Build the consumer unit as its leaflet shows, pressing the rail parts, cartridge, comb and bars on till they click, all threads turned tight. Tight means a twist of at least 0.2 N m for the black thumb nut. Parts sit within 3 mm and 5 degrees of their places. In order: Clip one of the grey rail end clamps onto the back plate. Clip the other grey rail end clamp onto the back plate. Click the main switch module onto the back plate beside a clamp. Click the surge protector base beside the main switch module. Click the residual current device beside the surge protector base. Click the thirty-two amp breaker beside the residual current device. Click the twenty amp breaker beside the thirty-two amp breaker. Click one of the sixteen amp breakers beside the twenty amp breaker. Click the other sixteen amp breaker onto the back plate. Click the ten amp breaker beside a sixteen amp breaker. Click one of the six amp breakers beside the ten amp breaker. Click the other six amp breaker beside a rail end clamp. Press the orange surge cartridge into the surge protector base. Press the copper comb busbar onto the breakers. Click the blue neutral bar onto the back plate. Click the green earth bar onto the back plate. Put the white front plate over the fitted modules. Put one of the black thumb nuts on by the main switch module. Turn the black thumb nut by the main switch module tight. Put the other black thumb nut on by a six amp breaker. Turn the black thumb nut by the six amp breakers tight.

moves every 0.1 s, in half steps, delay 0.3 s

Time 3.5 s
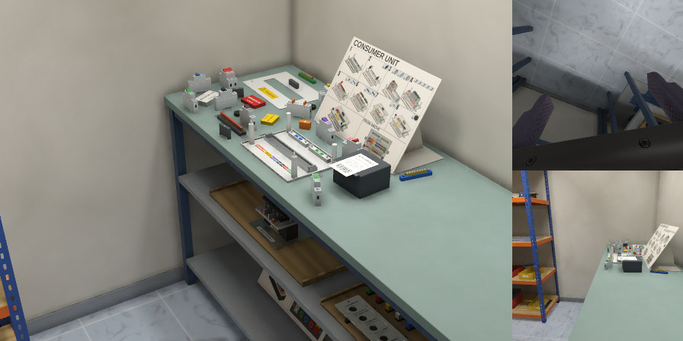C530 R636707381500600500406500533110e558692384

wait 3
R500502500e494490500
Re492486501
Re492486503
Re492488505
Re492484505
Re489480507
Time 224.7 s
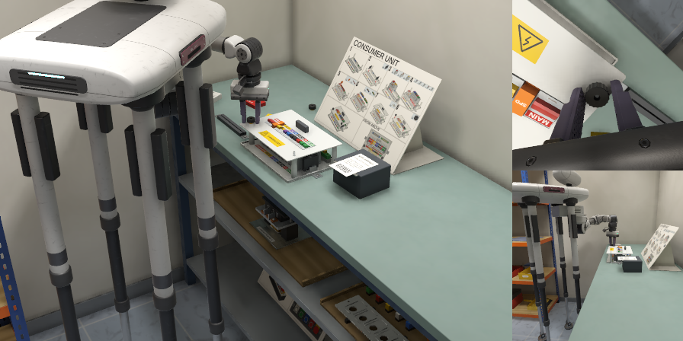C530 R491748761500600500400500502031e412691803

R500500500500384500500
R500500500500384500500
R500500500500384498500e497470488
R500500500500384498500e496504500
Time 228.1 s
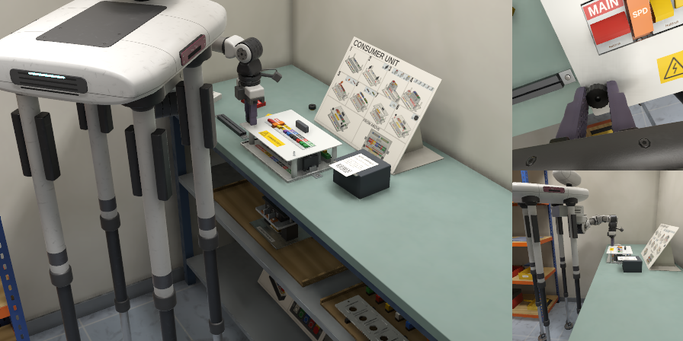C530 R492748761500600500532500405023e412693803

R498500502500620500500
R498500504500620500500e500498498
R498500504500622500500
R498500504500622500500
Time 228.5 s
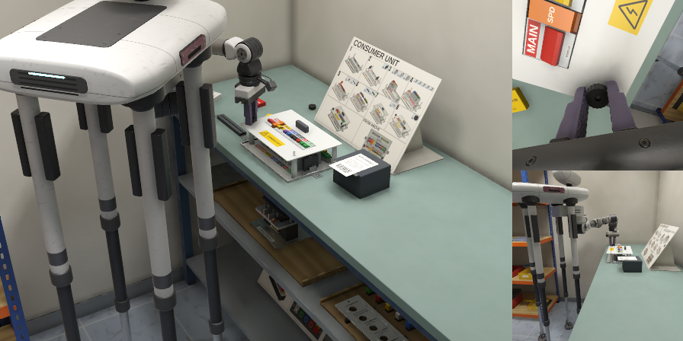C530 R492748760500600500447500415023e414700804

R500500504500620498500e496496498
R500500504500620498500e492488497
R500500504500622498500
R500500504500624500500e496494500
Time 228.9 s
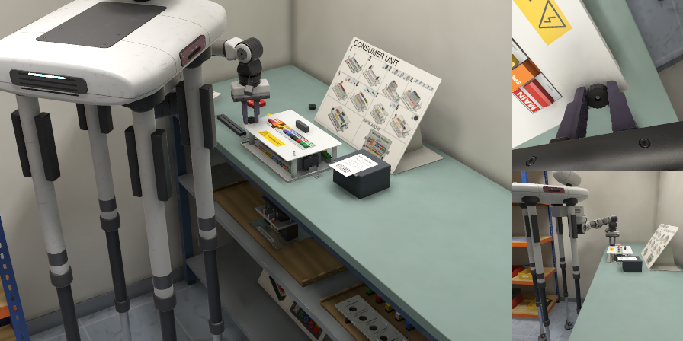C530 R491748760500600500401500488023e414702805

R500500504500624500500e498486498
R498500502502626500500
R498500500500618498500
R498500502500576500500
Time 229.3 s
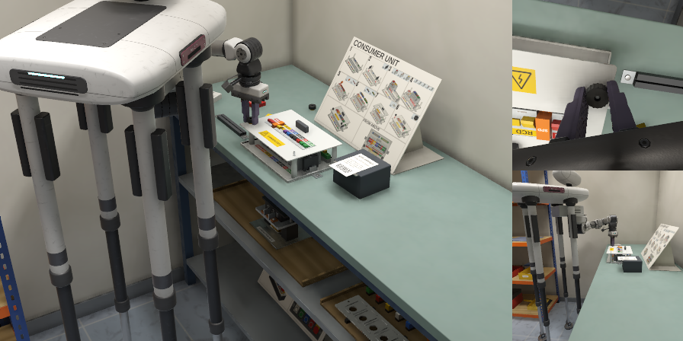C530 R491748761500600500426500567024e414701804

hold
R498500502502508500500
hold
R498500502500504500511
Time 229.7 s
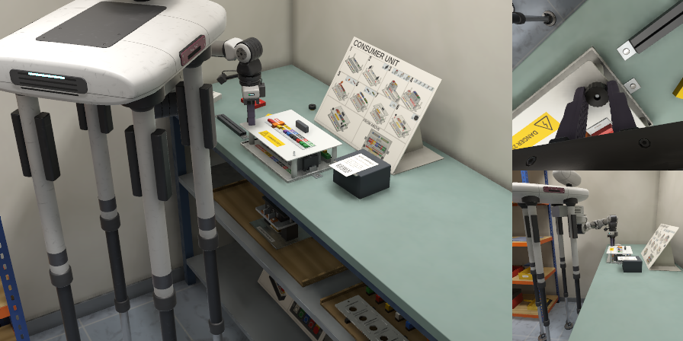C530 R492748761500600499491501600023e414704805

hold
hold
hold
hold
hold
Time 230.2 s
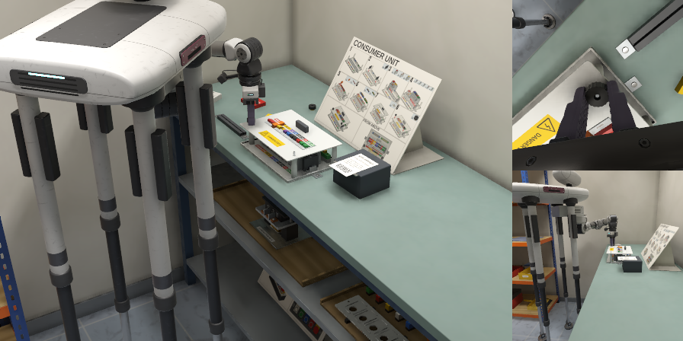C530 R492748761500600500494500600023e414704805

hold
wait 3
R500480500500496500510
R502464502500488500500e500464498
R507460511500470500500e495430492
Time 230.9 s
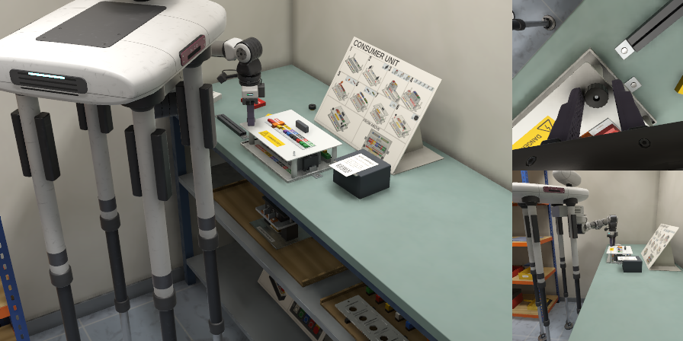C530 R491748761500600500495500600034e414704805

R517470521500450500500e495428490
R524480532500434500500e501448492
R530488538500424500500e508468497
R531492540500420500500e512472497
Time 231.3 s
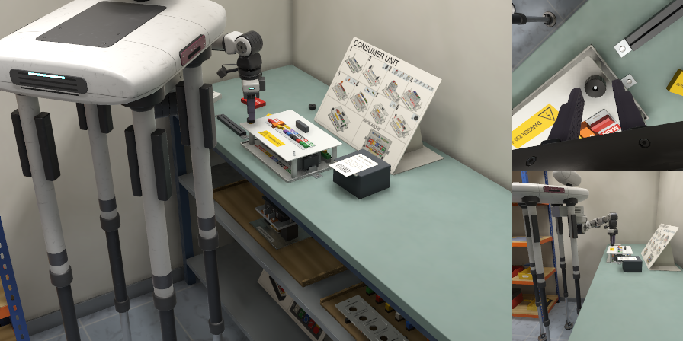C530 R492742762500600500484500599034e414696804

R530498538500420500500
R530500536500420500500
R530502536500420500500
R528502534500420500500e516490501
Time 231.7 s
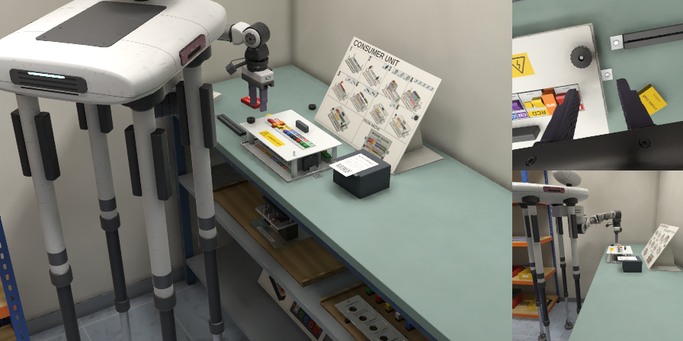C530 R498739769500600500436500577044e415687803

R526502534502420500500e516496503
R526504534502420498500
R526504532500420498500
R524504532500420500500
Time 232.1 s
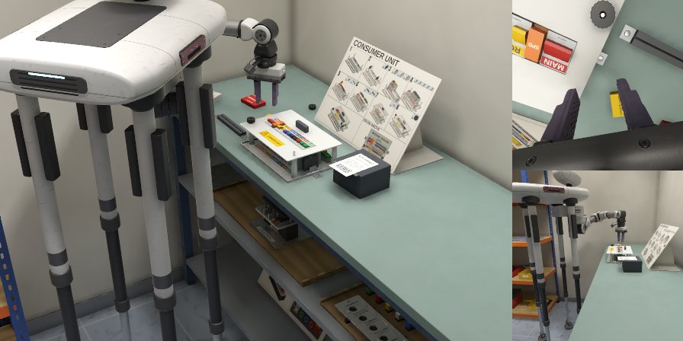C530 R504739777500600499404500529044e418683802

R524504532500420500500
R526504532500420500500
R526506530500420498500
R524506532500420498500
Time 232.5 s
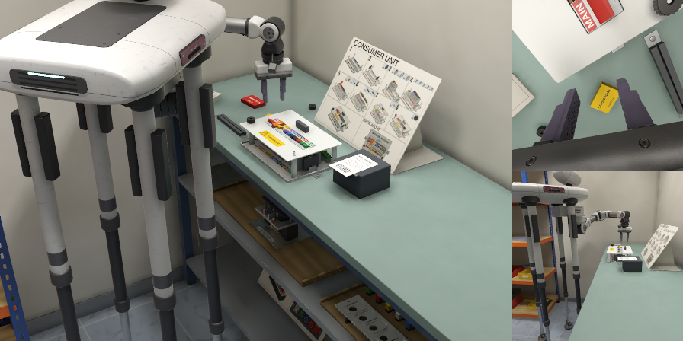C530 R509740784500600500404500470044e421680802

R524504532500420500500
R524504532500420500500e522500501
R524504530500420500500e520504503
R524506530500420500500e522498501
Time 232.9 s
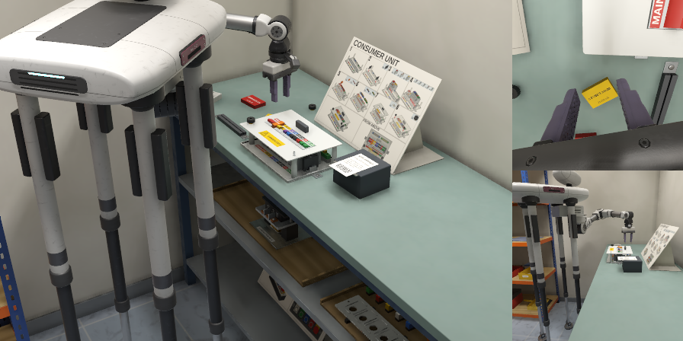C530 R515742790500600500437500422044e425677802

R524504532500420500500e524512506
R526504530500420498500e522522507
R524506532500420498500e522510503
R524506532500420500500
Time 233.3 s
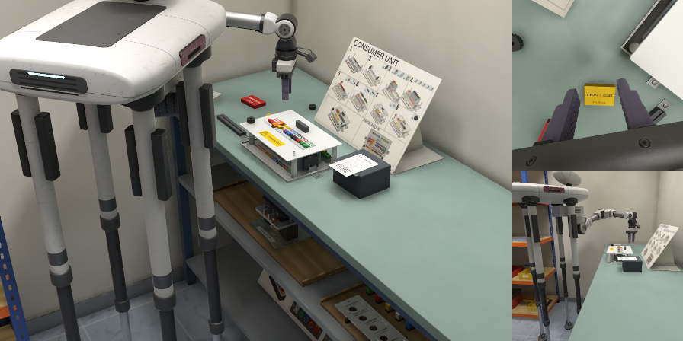C530 R520743797500600499491499400044e430676802

R524506532500420500500
R526506532502420500500
R528508534500420500500
R528508534500420500500
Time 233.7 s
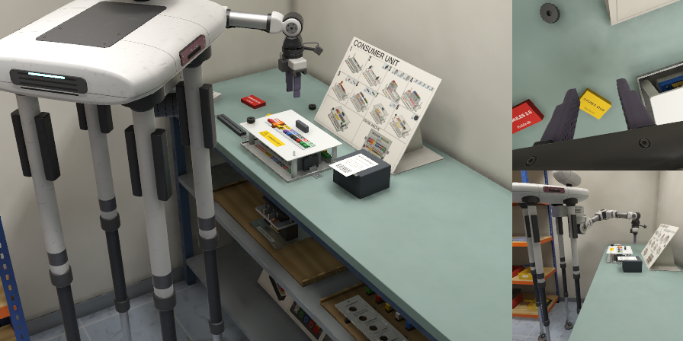C530 R525744803500600499548499412044e435678803

R526510536500420500500
R528510536500420498500
R528514536500420498500
R530518536500420500500
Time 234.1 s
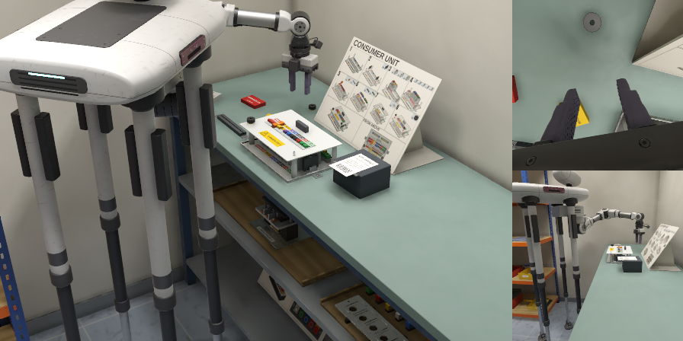C530 R530746810500600499589500454044e442677802

R530522534500422500500
R524528530500430500500
R517532523500440500500
R507534513500462500500
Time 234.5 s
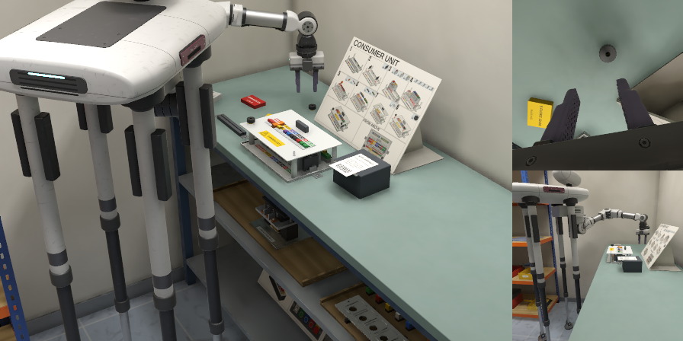C530 R536749818500600499599500511044e449677801

R504534504502484500500
R500528500
R500518498
R500508500
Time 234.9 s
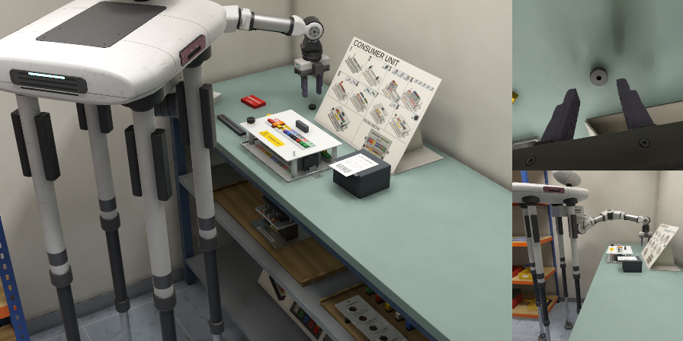C530 R540755823500600499586501551044e454680801

hold
hold
hold
R500514500
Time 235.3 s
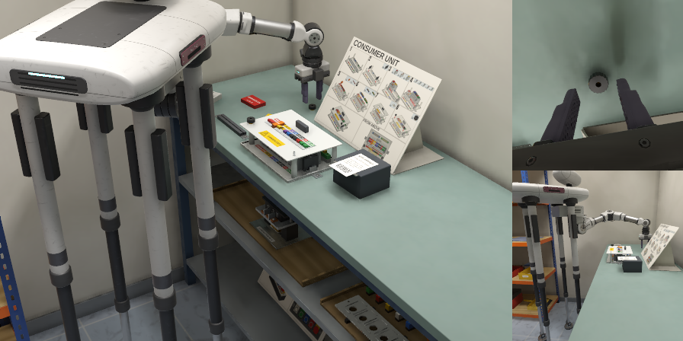C530 R540760823500600500585500553044e455682801

R500528500
R500532500
R500526502500500500470
R500518500
R500510500
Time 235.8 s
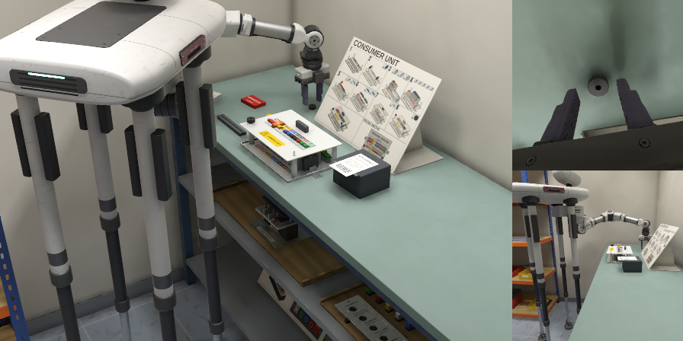C530 R540762823500600500585500553044e455683802

R500504500
hold
hold
hold
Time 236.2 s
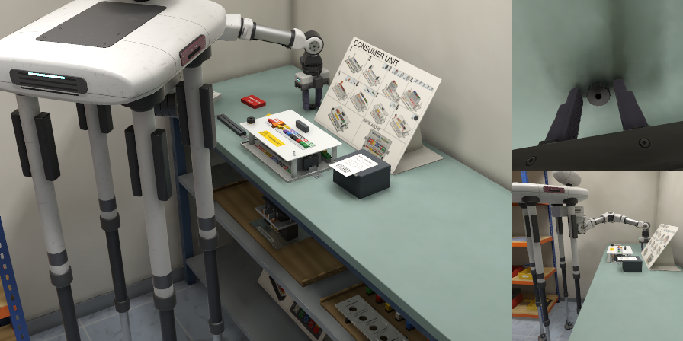C530 R540767823500600500585500553030e456685802

hold
R500480500
R498458496
R494442476500502500500
R487442451500506500500
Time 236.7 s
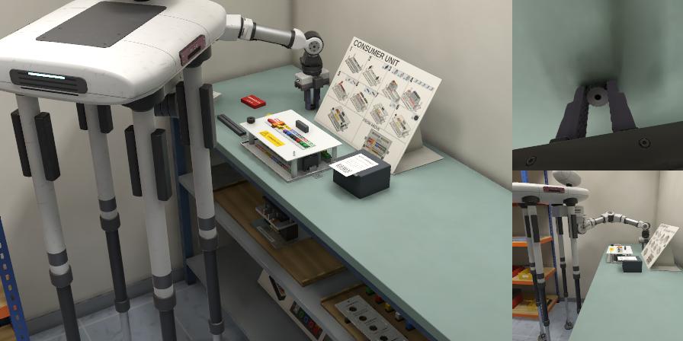C530 R540766823500600500585500553023e456685802

R479446422498510500500e464466496
R475452400498512500500e456488503
R471456390498514502500e459504507
R471456388500514502500e468504506
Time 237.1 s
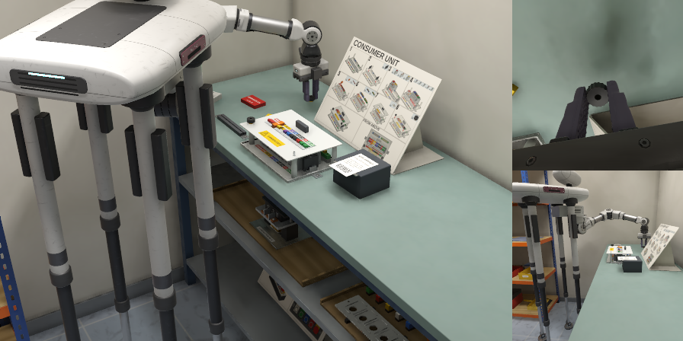C530 R539755816500600501587500550023e452678801

R471458386500516502500e478510507
R471460386498516500500e486500501
R474464384498518500500e496488496
R476466382498518502500e510506501
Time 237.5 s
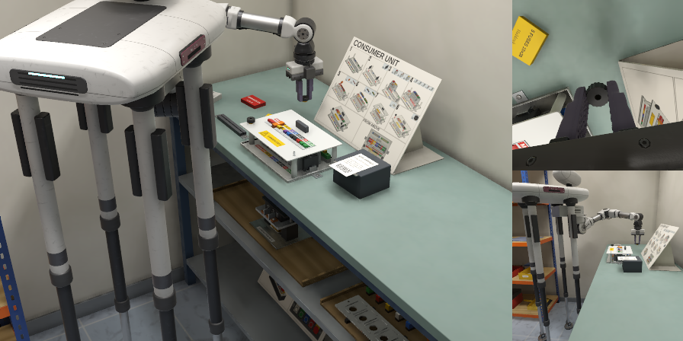C530 R533745793500600501591499541023e444677802

R480470380498518502500e524510502
R482476381498516502500e534496494
R486480377500516500500e547482487
R490486375500518500500
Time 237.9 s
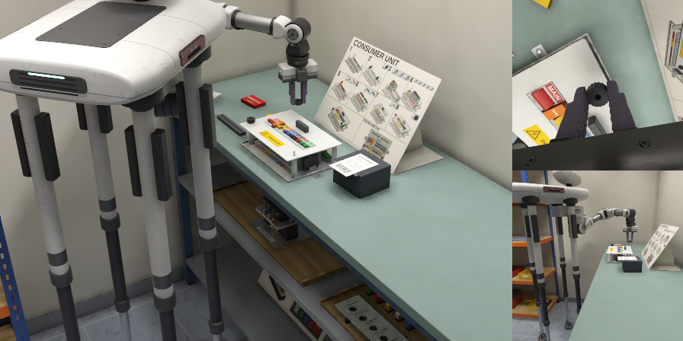C530 R527737769500600500596500529023e443676802

R494492377498518500500
R496496377498516502500e584502479
R498500376498514502500e598516474
R500504378498514500500e599510464
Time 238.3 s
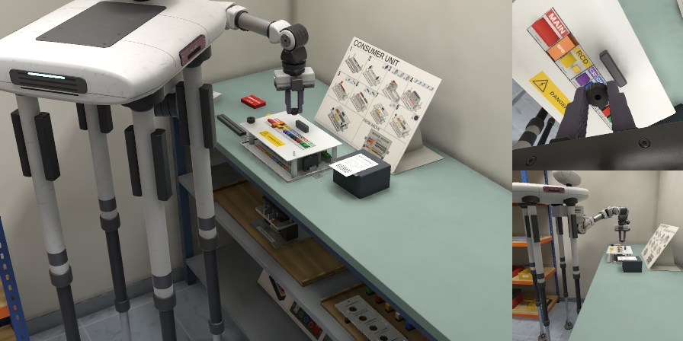C530 R524733743500600501599499517023e452673799

R499510394498512500500e585496457
R500518414500508500500e569494460
R499528448
R501536480498502500500
